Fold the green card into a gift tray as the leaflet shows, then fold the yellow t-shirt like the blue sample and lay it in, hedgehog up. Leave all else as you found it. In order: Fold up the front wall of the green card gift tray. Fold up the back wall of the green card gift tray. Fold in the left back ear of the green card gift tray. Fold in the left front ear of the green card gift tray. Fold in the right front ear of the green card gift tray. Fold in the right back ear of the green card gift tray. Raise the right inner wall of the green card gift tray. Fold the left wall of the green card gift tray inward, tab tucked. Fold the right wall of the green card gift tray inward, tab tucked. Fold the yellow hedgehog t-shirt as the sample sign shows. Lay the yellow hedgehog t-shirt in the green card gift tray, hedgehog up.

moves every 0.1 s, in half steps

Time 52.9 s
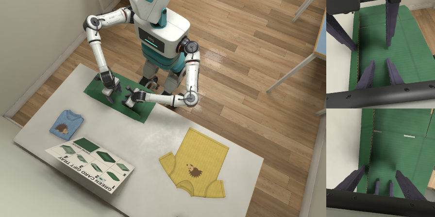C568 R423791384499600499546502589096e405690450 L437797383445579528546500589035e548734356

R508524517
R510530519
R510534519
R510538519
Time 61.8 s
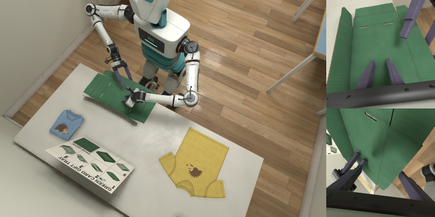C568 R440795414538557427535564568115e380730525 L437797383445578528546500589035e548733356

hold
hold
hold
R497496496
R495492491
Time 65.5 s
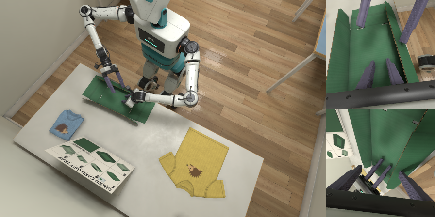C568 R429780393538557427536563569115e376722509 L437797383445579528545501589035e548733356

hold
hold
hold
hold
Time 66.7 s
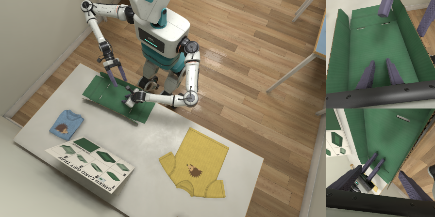C568 R433777405536560429535561571115e377720520 L437797383445579528545500589035e548733356

R472504561529506510460
R470504563531506510460
R468504562533508510463
R468504562533508508466
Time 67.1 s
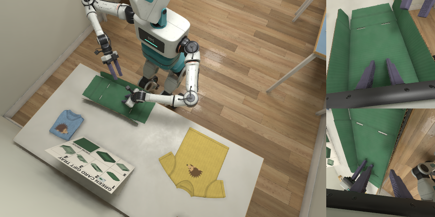C568 R426778419528577442536547580048e379717527 L437797383445579528546501589035e548733356

R463506556531508508500
R456508547531508510488
R447512540533508510500
R443514535533506510489e495482477
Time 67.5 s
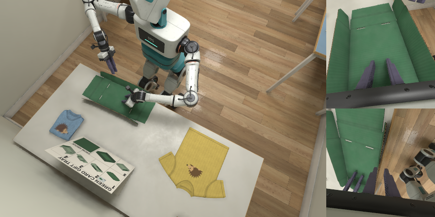C568 R417779430519590460538530587021e379715527 L437797383445579528546501589035e548733356

R441514533531506510500
R442512531531508510491
R448520530529508508500
R459530525523506507500
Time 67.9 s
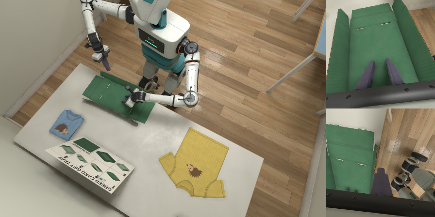C568 R404782437512597481542513590000e378712522 L437797383445579528546500589035e548734356

R476552515513502506500
R491566505
R498548500
hold
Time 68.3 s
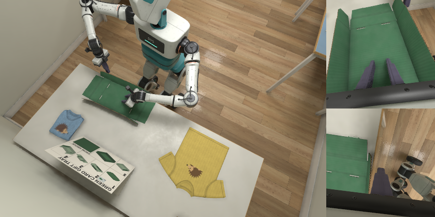C568 R401794439509599487542508590000e377715519 L437797383445579528546500589035e548734356

hold
hold
R484500486
R467500472
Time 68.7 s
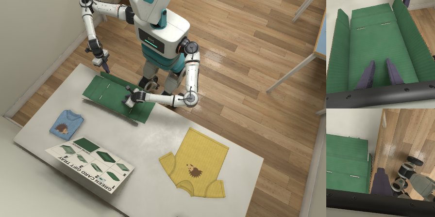C568 R400794437509599486542509590000e377715519 L437797383445579528546501589035e548734356

R464500463
R470500462
R477502457500502500500
R482502453
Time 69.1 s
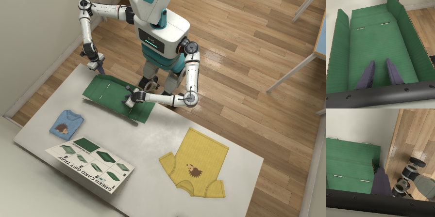C568 R394794429509599487543508590000e376714511 L437797383445579528546500589035e548734356

R490500452
R500500456
R507500457
R513500459
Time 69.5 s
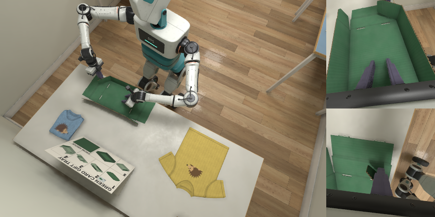C568 R393794419509599487543508590000e376714501 L437797383445579528546500589035e548734356

R521500464e502494464
R528502467e505490462
R536502472e504494468
R539500479
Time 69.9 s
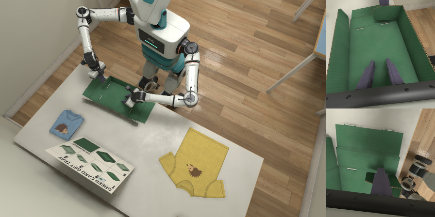C568 R399794412509599487543508590000e377713493 L437797383445579528546500589035e548734356

R542500485
R542500489
R539500493
R535500496
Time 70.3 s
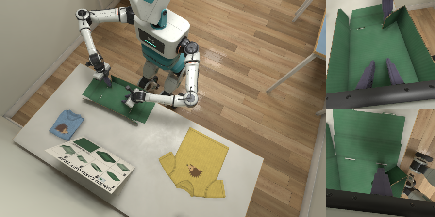C568 R408794410509599487543508590000e377713488 L437797383445579528546500589035e548734356

R520500499
hold
hold
R473502503
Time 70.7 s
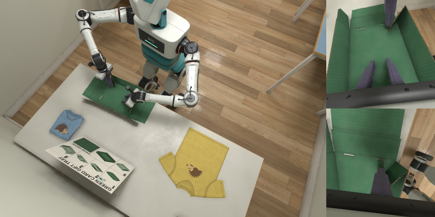C568 R411793410509599486543508590000e378713487 L437797383445579528546500589035e548734356

R449502506
R440502515
R443500523
R452500528
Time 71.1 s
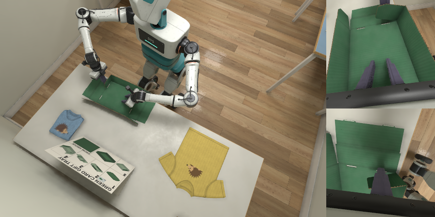C568 R399794413509599486543508590000e376714494 L437797383445579528546500589035e548734356

R458498527
R453488504496500503500
R443478475493500505500
R443472453493500507500e503486476
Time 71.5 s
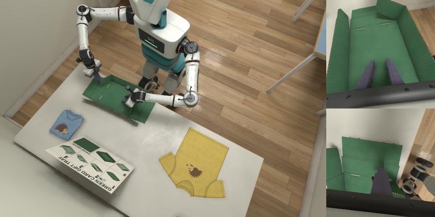C568 R388791413507598484543512590000e376714498 L437797383445579528546500589035e548734356

R453470444493502507500e504484464
R464470437493502505500e507486457
R470472434495500505500e510488449
R473470430495500505500e513490445
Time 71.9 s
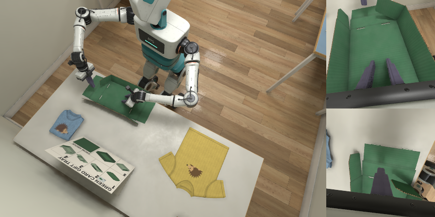C568 R380785400504598480543517589000e378711489 L437797383445579528546500589035e548734356

R473470428493502505500e513496443
R473480428493502505500e517496446
R475490428493500505500e520500436
R475494424495500505500
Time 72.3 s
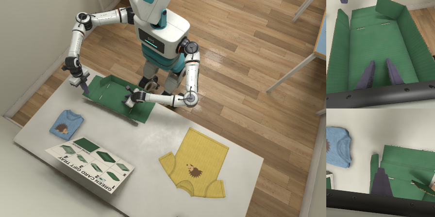C568 R374780384500597476543522588000e382710475 L437797383445579528546500589035e548734356

R475500422495502505500
R477504423493502505500
R479508427493502505500
R487530456
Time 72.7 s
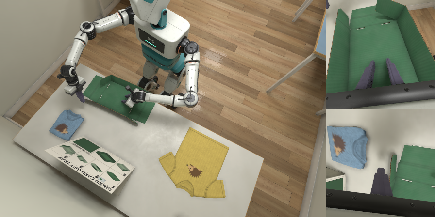C568 R369780368498596472543526587000e390713459 L437797383445579528546500589035e548734356

R496554487
R498564504
R500560504
R502536502
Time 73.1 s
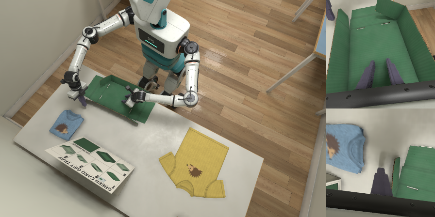C568 R369792367497596472543527586000e391719458 L437797383445579528546500589035e548734356

R500512502
hold
hold
R497500522
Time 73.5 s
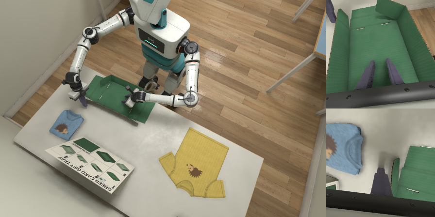C568 R369794367496596472543527586000e391720458 L437797383445579528546500589035e548734356

R497500544
R501500555502498498500
R511502554504498497500
R520504551507500495500
